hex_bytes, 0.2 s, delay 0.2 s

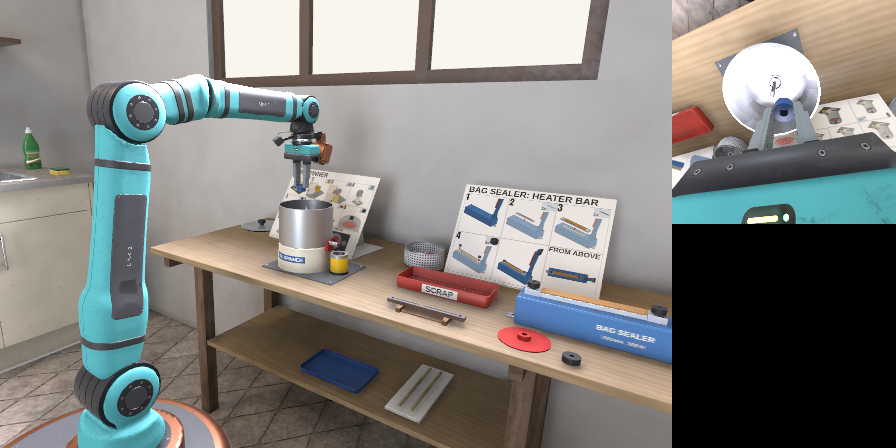R -104 205 1365, -1 100 1, -77 -1 64, 27. Base. Camera 470, 1 24 97, 100 -2 0

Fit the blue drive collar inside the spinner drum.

8007E885D7FD80180CFEC800800800
